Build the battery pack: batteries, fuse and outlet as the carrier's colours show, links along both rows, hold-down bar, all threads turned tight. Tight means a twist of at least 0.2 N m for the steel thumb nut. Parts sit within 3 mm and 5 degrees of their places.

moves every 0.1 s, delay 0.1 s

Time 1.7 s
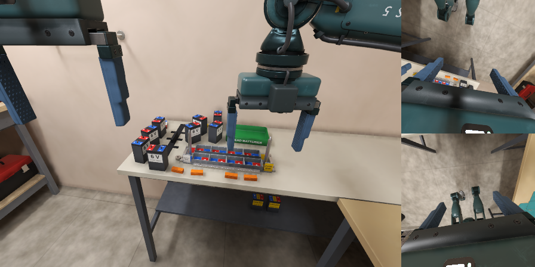C529 R531546319500600501600500495110e596504283 L463523299501600500400501504110e400487262 E502529

hold
B503500500
B509498501
B519496503
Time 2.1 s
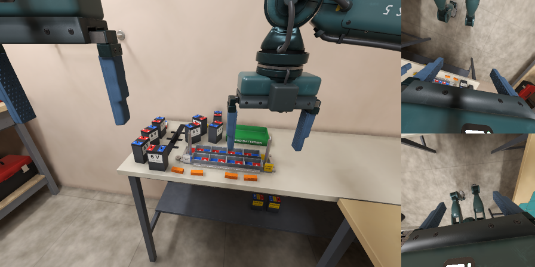C529 R531546319500600501600500495110e596504283 L463523299501600500400501504110e400487262 E502529

B529494504
B539493505
B547492506
B554490507
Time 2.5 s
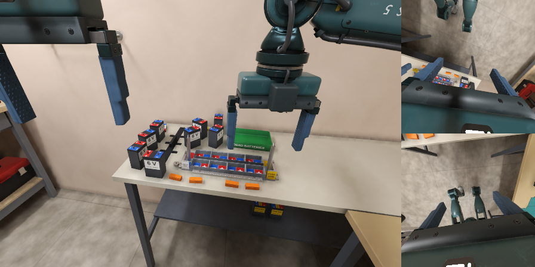C529 R531546319500600501600500495110e595504281 L463523299501600500400501504110e400487260 E502529

B559489507
B565488508
B568488509
B571487510
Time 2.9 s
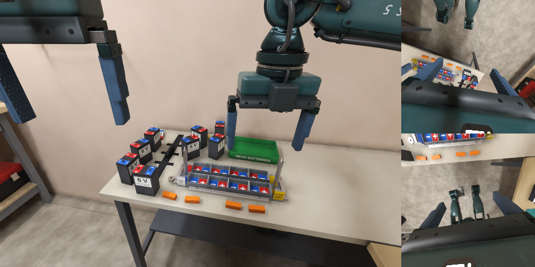C529 R531546319500600501600500495110e595504279 L463523299501600500400501504110e399487259 E502529

B570487509
B569487509
B567488508
B564489508
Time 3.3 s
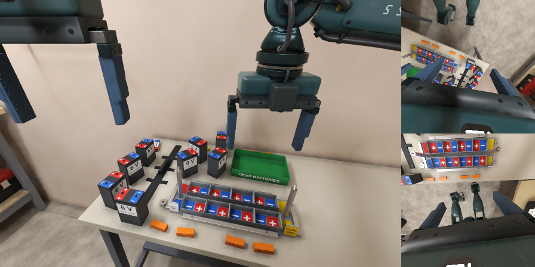C529 R531546319500600501600500495110e595504279 L463523299501600500400501504110e399487259 E502529

B560489508
B553490507
B545492506
B537493505
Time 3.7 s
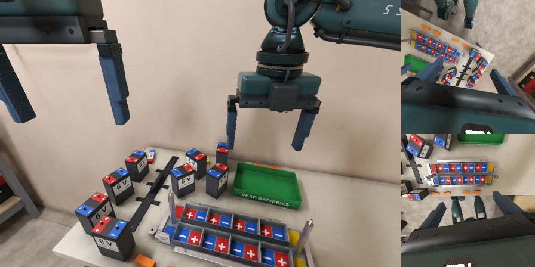C529 R531546319500600501600500495110e595504280 L463523299501600500400501504110e399487259 E502529

B529495504
B520496502
B509498501
hold
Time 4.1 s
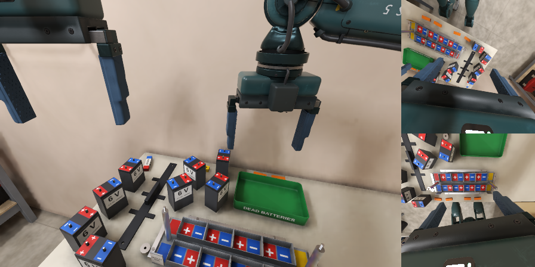C529 R531546319500600501600500495110e595504283 L463523299501600500400501504110e400487262 E502529

hold
hold
hold
hold
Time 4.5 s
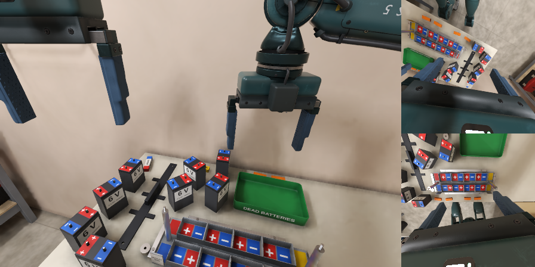C529 R531546319500600501600500495110e596504283 L463523299501600500400501504110e400487262 E502529

hold
E496504
E481520
E460542
E448555
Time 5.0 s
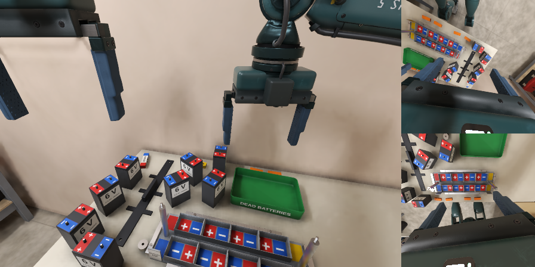C531 R528545320500600501600500499110e593503287 L460522297501600500400501500110e399486259 E500531

E455547
hold
hold
hold
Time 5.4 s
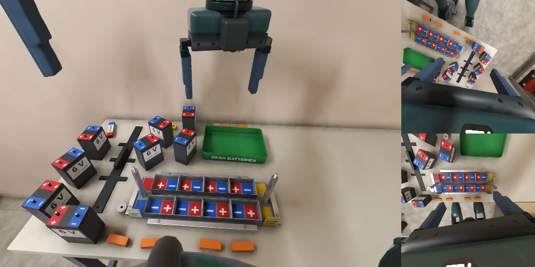C541 R511541325500600501599500515110e582499303 L449518291501600500401501484110e395482243 E491541

hold
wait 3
B502503494
B507511481
B514519466
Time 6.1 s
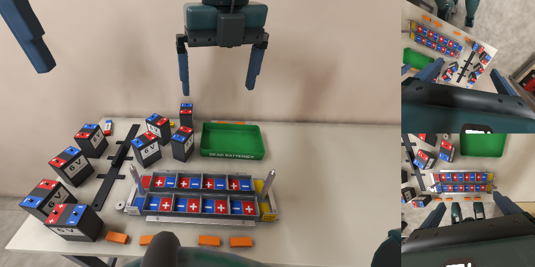C542 R510540325500600501599500517110e581499304 L448517291501600500402501482110e394482241 E490542

B518523458
B517522460
B512516472
B505507487
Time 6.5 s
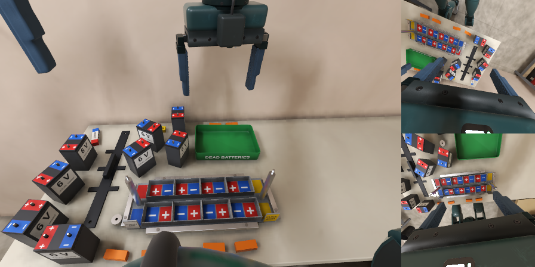C542 R510540325500600501599500517110e581499304 L448518291501600500402501482110e395482241 E490542

hold
hold
hold
hold
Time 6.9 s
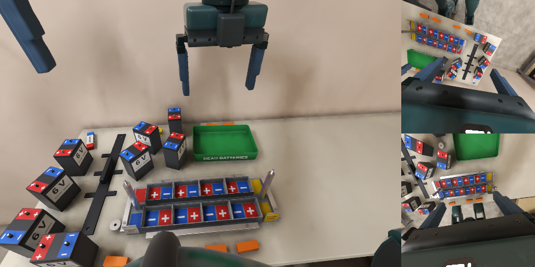C542 R510540325500600501599500517110e581499304 L448517291501600500402501482110e394482241 E490542

hold
hold
R497503506501500500500 L496506499500501500500
R493507513503500501460 L491513499500501500460
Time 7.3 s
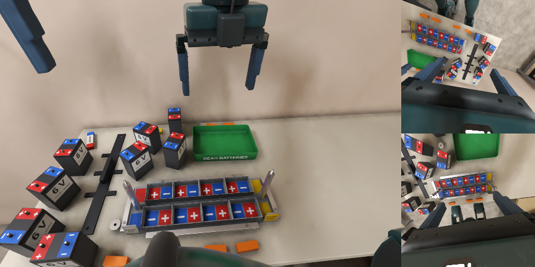C542 R510540325500600501599500517110e581499304 L448518291501600500402501482110e394482241 E490542

R490510516503501501460 L488517499500502500460
R490511516503501501460 L489517499500502500462
R491512515504500500466 L490517499
R492512515504500500500 L490517499500501500500
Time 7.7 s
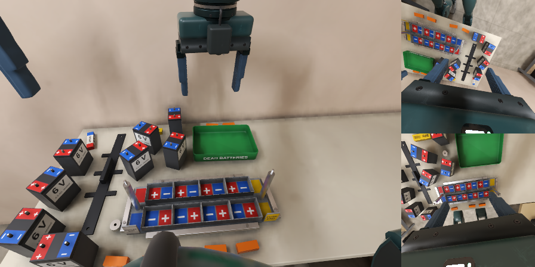C542 R507544331499600505599500516092e578500306 L444524290501600500401501485087e390486240 E490542

R492512515503500501500 L490518499500502500500e491508496
R491512515503500501500 L490518499e491508495
R489515519504501501500 L487523498500502500500e488513495
R486520524506501501500 L483530498500503500500e484520495
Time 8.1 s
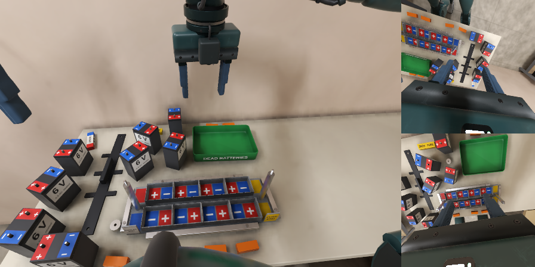C542 R503550338498599510599500516067e575503308 L439532290501600500401501487067e386490239 E490542

R481527533507501501500 L477541498500504500500e480527493
R477533541509501502500 L473549498500505500500e475537493
R474536545510501502500 L470553497500505500500e474544492
R473538546510501502500 L469555497500505500500
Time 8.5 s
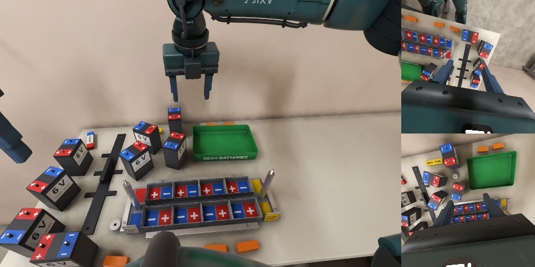C542 R495561353497598521599500514067e567507312 L430550289501600500400501493067e377501237 E490542

R473538547510502502500 L469555497500505501500
R474538547511502502500 L470554497500505501500
R475535544511501502500 L472551497500504500500
R477531539509501502500 L474546497500504500500e492536483
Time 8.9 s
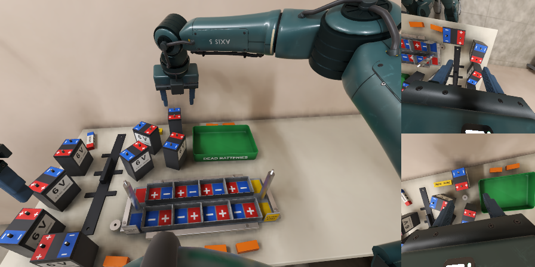C542 R484577372496594535599500512067e554517317 L417573287500600500400500500067e369519231 E490542

R482524531507501501500 L480536497500503500500e495528486
R488517522505501501500 L486524498500502500500e497518489
R495508511 L493511500
R499502504502500500500 L498503500
